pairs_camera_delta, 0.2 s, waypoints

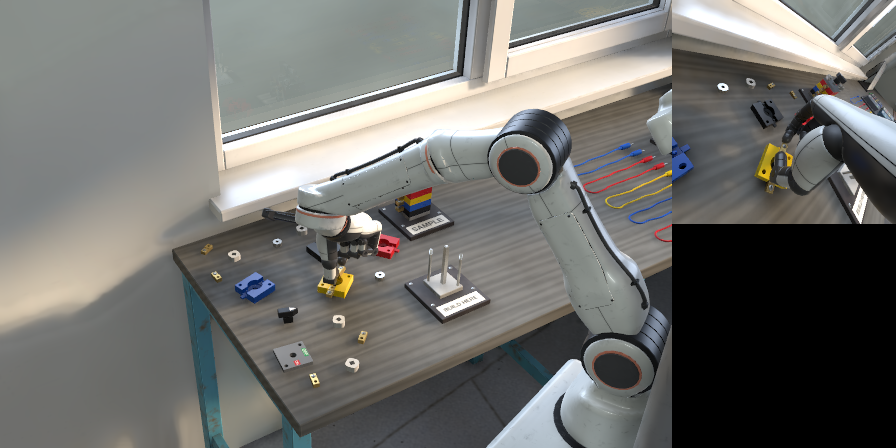R 9 98 1756, 2 80 59, 37 -56 74, 10, tips 26 44 155, 26 86 157, 9 64 89, -15 61 79, -31 60 72. Base. Camera 1128, 0 -81 -59

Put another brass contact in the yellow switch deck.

position x=+1 y=-6 z=-5 rotation rx=-1.1 ry=+2.1 rz=-2.4 grip=-10 thumb thumb_x=+1 thumb_y=+10 thumb_z=-4 index index_x=+1 index_y=-9 index_z=-4 middle middle_x=+0 middle_y=+0 middle_z=+0 ring ring_x=+0 ring_y=+0 ring_z=+0 little little_x=+1 little_y=+0 little_z=+0
